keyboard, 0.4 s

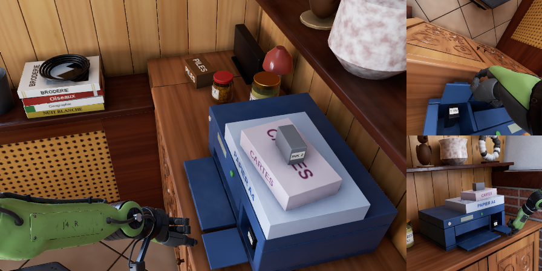R 4 715 461, 95 28 16, -32 82 46, 0, tips 33 78 94, 29 110 121, 5 40 64, -10 38 59. Camera 772, 1 67 74, 100 -1 0

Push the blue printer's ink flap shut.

> d23 f1 w6 e3 l1
